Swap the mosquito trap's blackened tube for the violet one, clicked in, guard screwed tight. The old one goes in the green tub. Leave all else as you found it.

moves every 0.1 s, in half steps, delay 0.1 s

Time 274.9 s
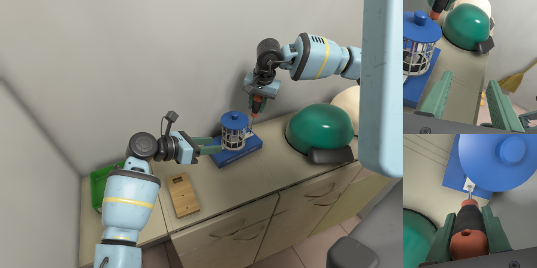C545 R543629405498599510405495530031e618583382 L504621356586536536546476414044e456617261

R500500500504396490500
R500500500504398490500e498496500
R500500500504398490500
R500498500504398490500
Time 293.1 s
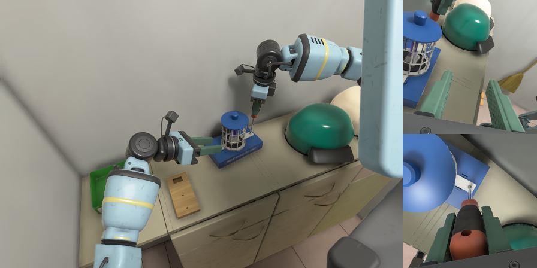C545 R543630405498599510541491591031e618583382 L504621356586536536546476414044e456617261

R500494500501460496500
R500494500503426494500
R500498500503408492500
R500500500504400490500
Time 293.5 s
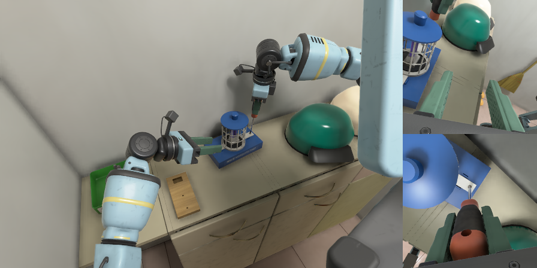C545 R543629405498599510510490599031e618583382 L504621356586536536546476414044e456617261

R500500500504398490500
R500500498504398490500
R500500500504398490500e500496500
R500500500504404490500
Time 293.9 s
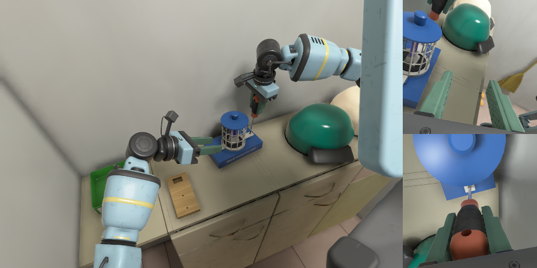C545 R543630405498599510437491577031e618584382 L504621356586536536546476414044e456617261

R500504500501440494500
R500508500500486500500
R500508500497540504500
R500508500497582508500
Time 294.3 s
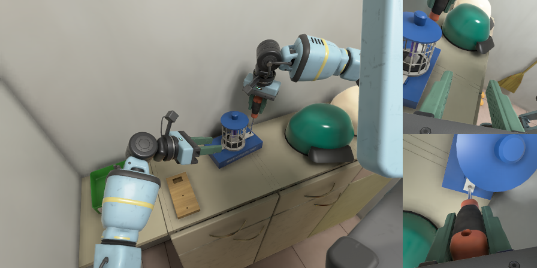C545 R543630405498599510417493555031e618584382 L504621356586536536546476414044e456617261

R498508500496602510500
R498508500494604509500
R500508500494604511500
R500508500496604512500
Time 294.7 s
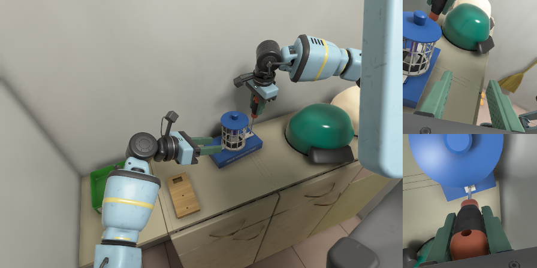C545 R543630405499599510476490597031e618584382 L504621356586536536546476414044e456617261

R498508500496604510500e500496498
R498508500496596510500
R498502500497556506500
R500496500498508502500
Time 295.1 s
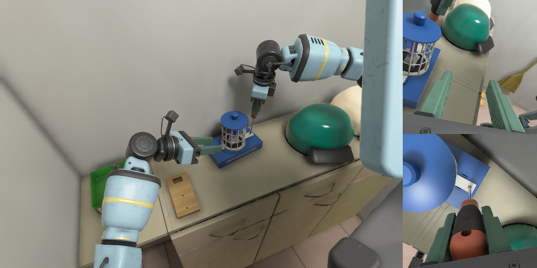C545 R543630405498599511541491591031e618583382 L504621356586536536546476414044e456617261

R500494500500460498500
R500494500501426494500
R500496500503408492500
R500500500504400490500
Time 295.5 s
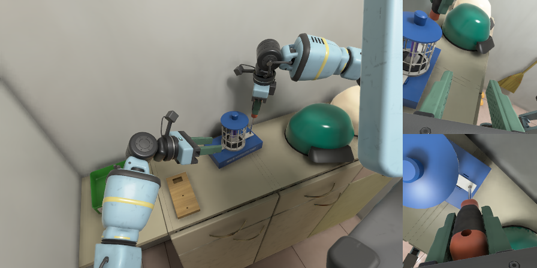C545 R543629405498600510510491599031e618583382 L504621356586536536546476414044e456617261

R500500500504398490500
R500500500504398490500
R500500500504398490500
R500500500504398490500e500496500
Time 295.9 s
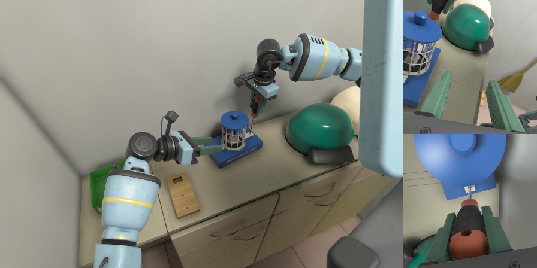C545 R543630405498599510437491577031e618584382 L504621356586536536546476414044e456617261

R500498500504398490500
R500498500504398490500
R500498500504398490500
R500500500504398490500
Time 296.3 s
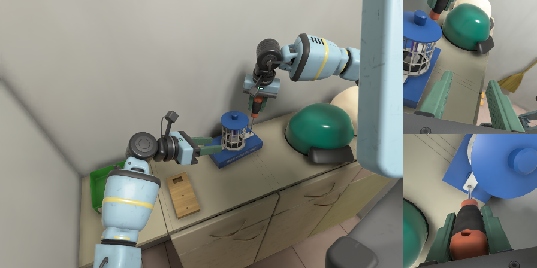C545 R542629405498599510401497510031e618584382 L504621356586536536546476414044e456617261

R500500500504398490500
R500500500504396490500
R500500500504396490500
R500500500504404490500
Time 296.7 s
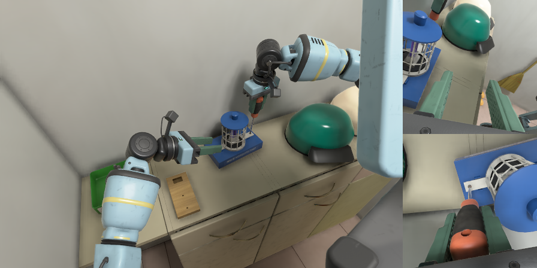C545 R542630405498599510422505437031e618585382 L504621356586536536546476414044e456617261

R500506500501442494500
R500510500500488500500e502498500
R500510500499542504500
R500508500497588508500
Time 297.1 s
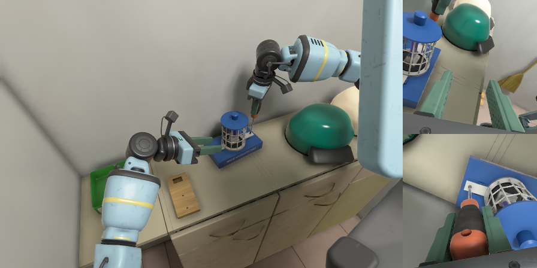C545 R543630405498599510448508415031e618585382 L504621356586536536546476414044e456617261

R500508500496606510500
R500508500494610511500
R500508500494612511500
R500508500494612511500
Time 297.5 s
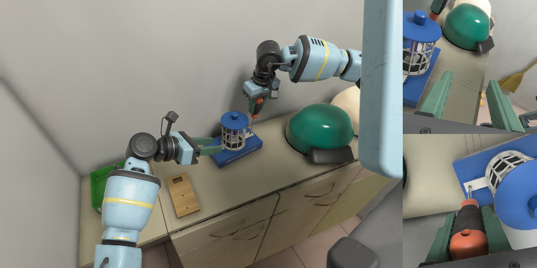C545 R543630405498599511404501471031e618585382 L504621356586536536546476414044e456617261

R500508500494610509500
R500508500494612509500e498500500
R500508500496612512500e502496500
R500508500496604510500e500500500
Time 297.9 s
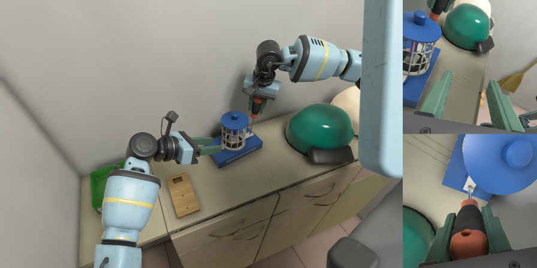C545 R543630405498599510420492560031e618584382 L504621356586536536546476414044e456617261

R500508500497564506500e500502500
R500508500498524502500e502502500
Re502502500
hold
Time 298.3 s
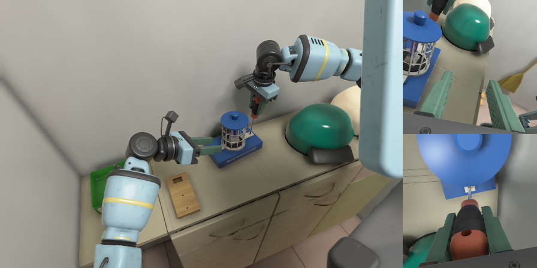C545 R543630405498599511449490585031e618584382 L504621356586536536546476414044e456617261

R500508500498508502500
R500508500497538504500
R498508500497570508500
R498508500497584508500
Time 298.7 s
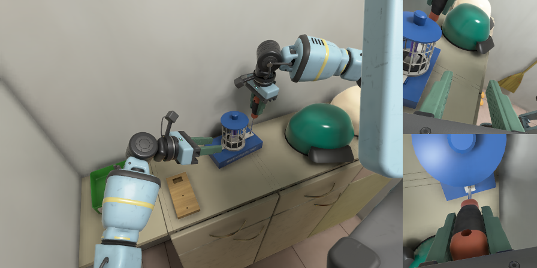C545 R543630405498599510460490591031e619584382 L504621356586536536546476414044e456617261

R498508500495588507500
R500508500494588509500
R500508500496582510500
R500508500497552506500
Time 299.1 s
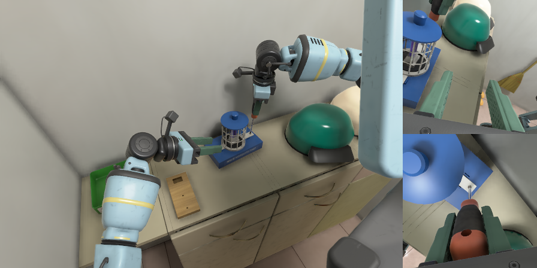C545 R543630405498599510530491595031e618584382 L504621356586536536546476414044e456617261

R498508500498520502500
hold
hold
R500500500500496500500
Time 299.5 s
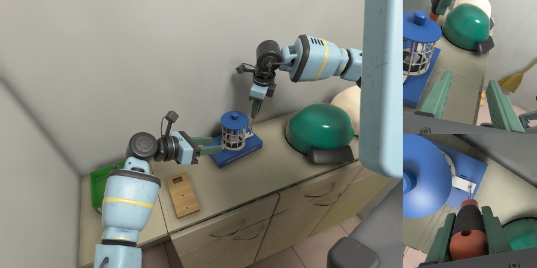C545 R543630405499599510544491589031e618584382 L504621356586536536546476414044e456617261

R500494500500484500500
R500494500501450496500
R500496500503416492500
R500500500504396490500e498498500
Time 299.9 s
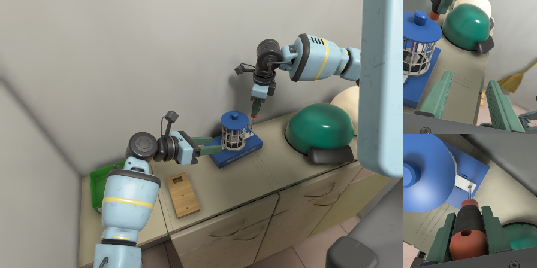C545 R543630405498599510518490598031e618584382 L504621356586536536546476414044e456617261

R500498500504390490500
R500498500504386490500
R500500500504384488500
R500500500504386488500
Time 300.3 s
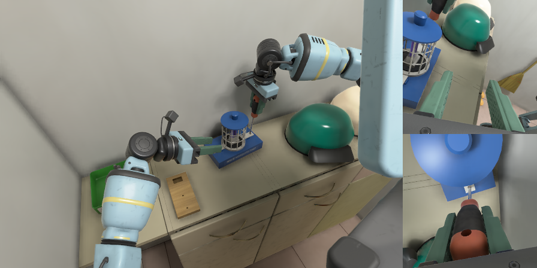C545 R543630405498599510438491578031e618584382 L504621356586536536546476414044e456617261

R500500500504394490500
R500508500503434494500
R500512500500480498500
R500510500500516502500
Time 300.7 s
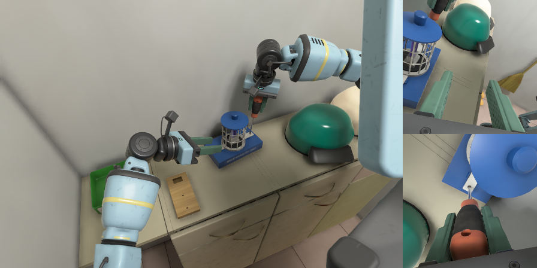C545 R543630405498599510404495528031e618585382 L504621356586536536546476414044e456617261

R500510500497540504500
R500508500497556506500e500496500
R500508500497562506500
R500508500497566506500
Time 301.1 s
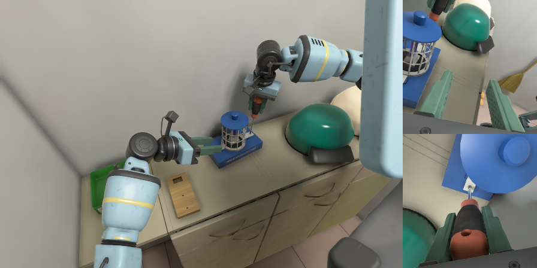C545 R543630405498599510414493551031e619585382 L504621356586536536546476414044e456617261

R500508500497568508500
R500508500495568507500
R500508502495564505500
R498508500497542504500
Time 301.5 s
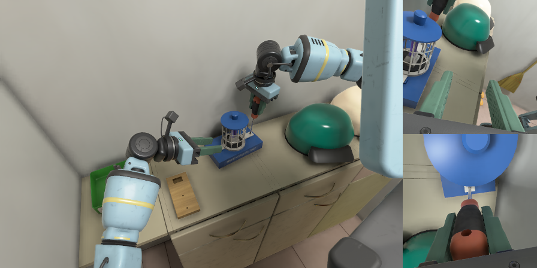C545 R543630405498599511447490584031e618584382 L504621356586536536546476414044e456617261

hold
R500508500
hold
hold
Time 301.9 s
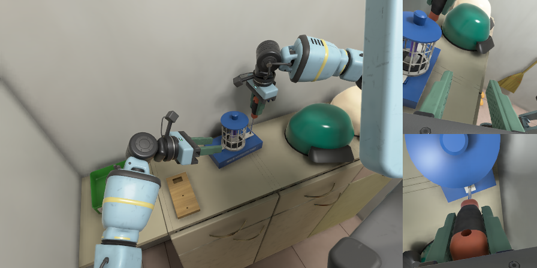C545 R543630405499599510462490592031e618584382 L504621356586536536546476414044e456617261

R500504500498502502500
R500500500498498500500
R499490496498492500500
R498478486498486502500
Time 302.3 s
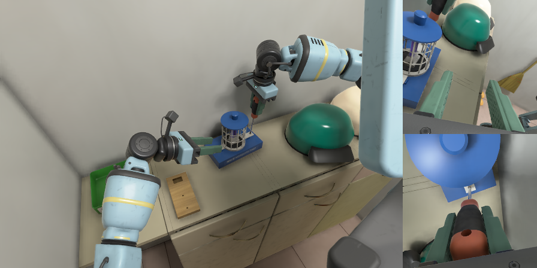C545 R543630405498599510460490591031e618584382 L504621357586536536546476414044e456617261

R498468463491488505500
R497464443487494506500
R488466425483498507500
R480470415478502509500
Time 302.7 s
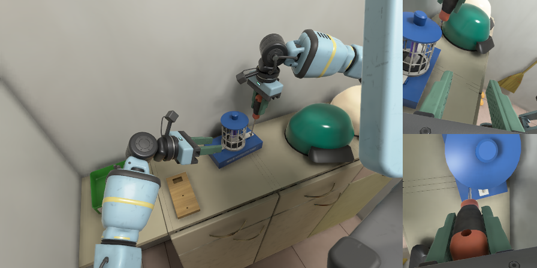C545 R541623394494600501454496589031e620582382 L504621356586536536546476414044e456617261

R464480411476504510500
R449488414476504510500e470504495
R438496421478502510500e461502491
R431496428478502510500
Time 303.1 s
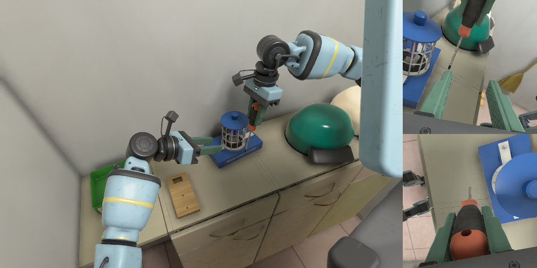C545 R533620377487598486456507590031e617583382 L504621356586536536546476414044e456617261

R424496432476504510500
R423498440476504510500
R429498454480502509500
R441498468485502508500
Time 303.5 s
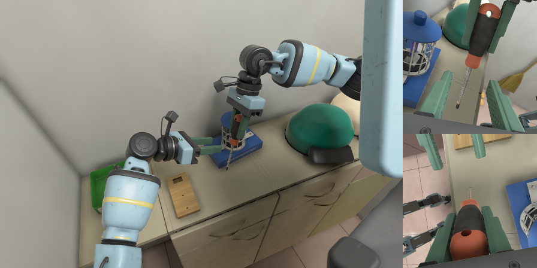C545 R515619362479592468457521588031e602586377 L504621356586536536546476414044e456617261

R466498482491502505500
R491498494
hold
hold
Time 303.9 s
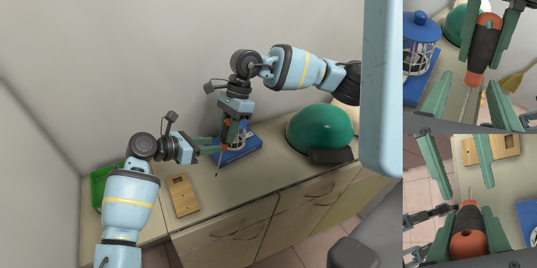C545 R511619359477591465458523587031e599587376 L504621356586536536546476414044e456617261

L507504497500504500500
L515508496500508502500
L524512502500508502500
L529514507
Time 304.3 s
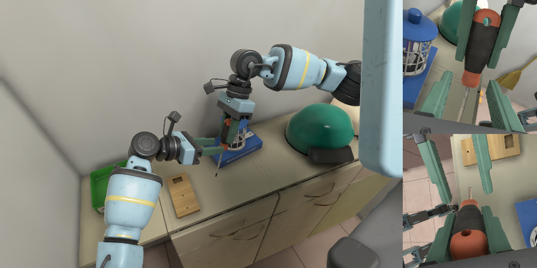C545 R511619359477591465458523587031e599587376 L507622356587537532542476413044e457617263

L525512506
L515506505
hold
hold
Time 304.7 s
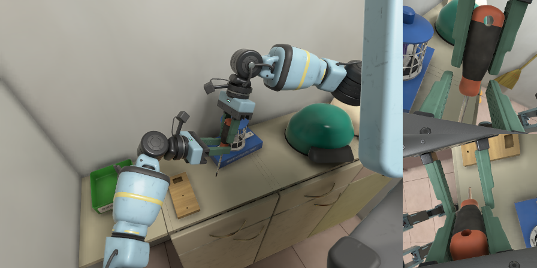C545 R511619359477591465458523587031e599587376 L511624357587537532542476412044e458618264

L500500500500500500460
L500500500500500500460
L500500500500500500460
L500500498500500500472
R500500500500500500515
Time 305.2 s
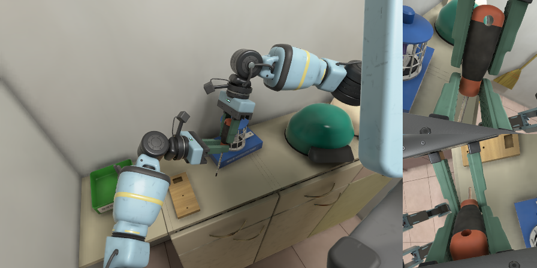C545 R511619359477591465458523588031e599587376 L511624357587537532542476412025e458618264

L500500500
hold
hold
hold
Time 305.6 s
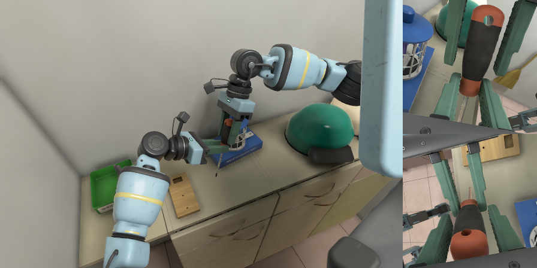C545 R511619359477591465458523588046e599587376 L511624357587537532542476412025e458618264

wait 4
L500498500
hold
hold
hold
R505484507
R510462514
R518436525
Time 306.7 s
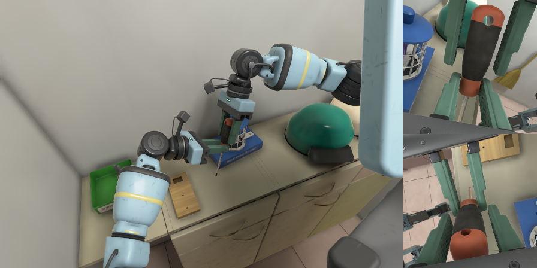C545 R511617360477591465458523588046e599585376 L511624357587537532542476412025e458618264

R523422532 L500500498498500500500
R521426530 L494502497492498499500
R515448521 L485506493480494499500
R506472511 L468514485456484499500e486470487
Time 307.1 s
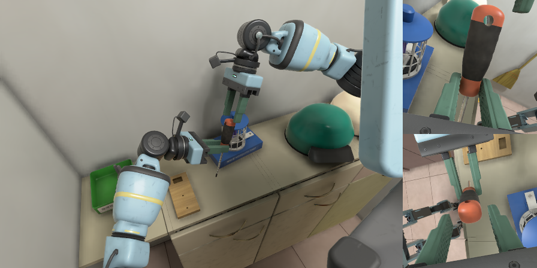C545 R516601366477591465458523588046e600578374 L510625357587538531543472414025e458617264

R501490504 L451520478433474499500e482458485
L440526472421466499500e484458485
L436528471417462500500e489458490
L438528471418458503500
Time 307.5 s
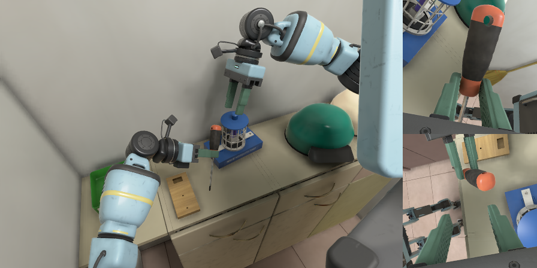C545 R516599367477591465458523588046e600577374 L501629352583550526555439443025e455611261

L438528469418452504500
L436528469420448507500
L434526469423446509500
L436526469427444510500e497464495
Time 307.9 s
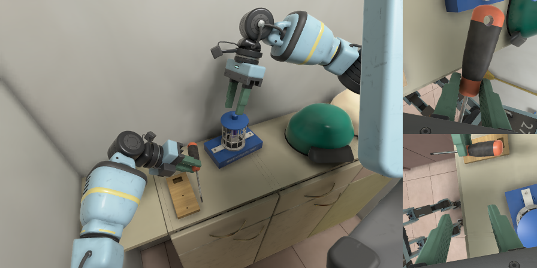C545 R516599367477591465458523588046e600577374 L487635346573566518565425510025e453603259

L436526471431440513500e498464498
L436526471433436515500e500470498
L436526469434434517500e502474502
L436526469440432518500e500476500
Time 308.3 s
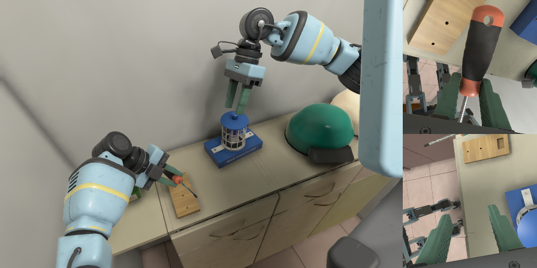C545 R516599367477591465458523588046e600577374 L472641339560580508551454572025e453596258

L436526471444430521500
L436524471445428523500
L436524471449426526500
L436524471455424529500
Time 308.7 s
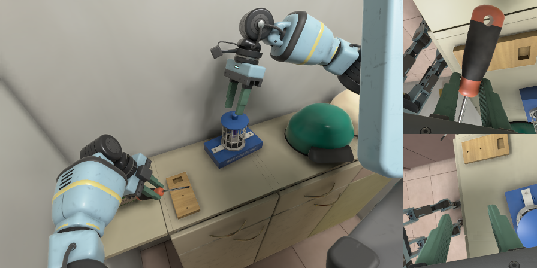C545 R516599367477591465458523588046e600577374 L456648332543590497500503600025e454591259

L436526469459424530500e503482505
L438530471465428529500
L443536474469432529500
L455550478476444524500
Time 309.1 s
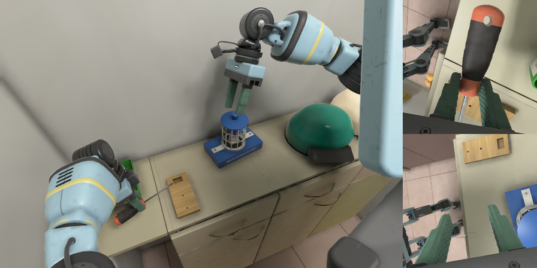C545 R516599367477591465458523588046e600577374 L442655325526596488444525579025e454589260

L466556484485458520500
L475550490489470514500
L487536494494482509500
L494518497
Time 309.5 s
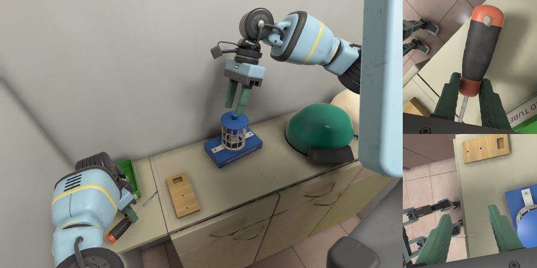C545 R516599367477591465458523588046e600577374 L435666322517597483420524555025e455593262

L498504498500498502500
L500498500
hold
hold
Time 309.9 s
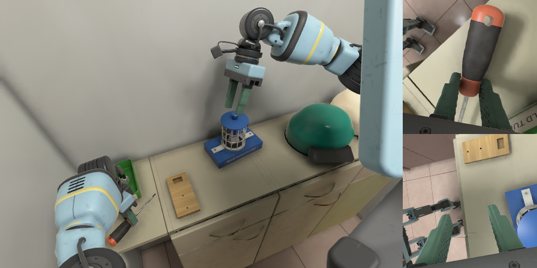C545 R516599367477591465458523588046e600577374 L435667321516597483419523553025e454593261

L500504500
L500510500
L500518500e501506508
L502524502e502508511
L502520500e501508508
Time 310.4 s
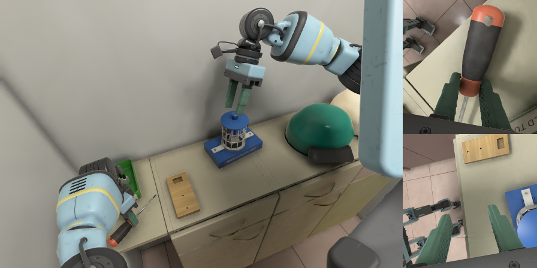C545 R516599367477591465458523588046e600577374 L435671321516597483419523553025e455595263

L500512500
hold
L500500500500502500514
hold
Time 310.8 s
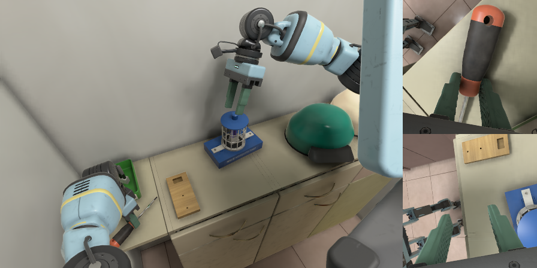C545 R516599367477591465458523588046e600577374 L435673322516597483419523554027e455595263

hold
hold
hold
hold
L498484502
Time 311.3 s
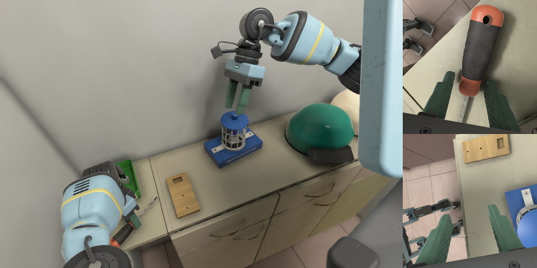C545 R516599367477591465458523588046e600577374 L435673322516597483419523554039e455595263

L495466505
L494440509
L494420511
L501406508
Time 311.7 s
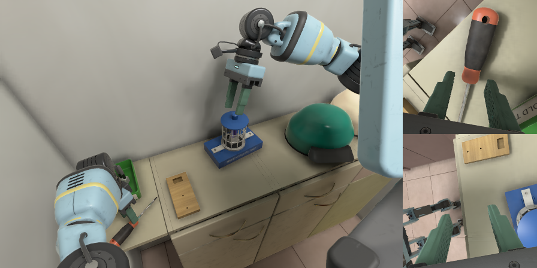C545 R516599367477591465458523588046e600577374 L434661323516597483419523554039e455590263

L510406504e503454496
L510424500e503460496
L510446500e503472496
L506474499e500488498
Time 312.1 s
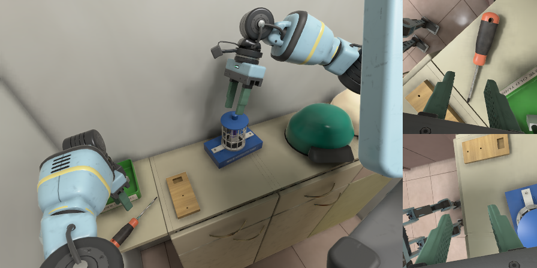C545 R516599367477591465458523588046e600577374 L436644324516597483419523554039e456582262

L502492500e500496502
R500500500 Le500500502
hold
hold
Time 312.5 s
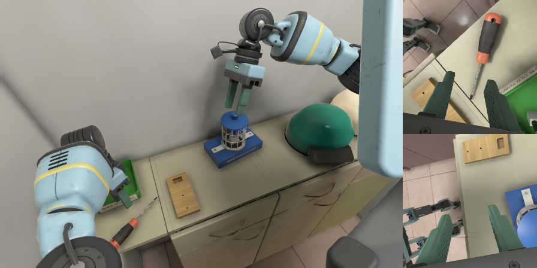C545 R516599367477591465458523588046e600577374 L436643324516597483419523554039e456581262

hold
hold
hold
hold
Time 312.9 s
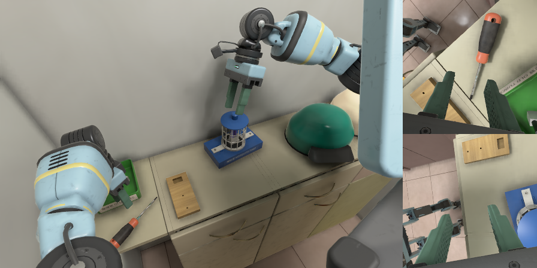C545 R516599367477591465458523588046e600577374 L436643324516597483419523554039e456581262

hold
hold
hold
hold
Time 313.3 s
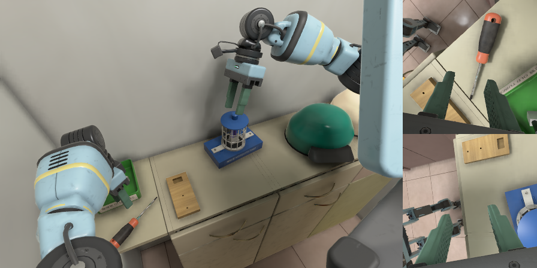C545 R516599367477591465458523588046e600577374 L436643324516597483419523554039e456581262

done
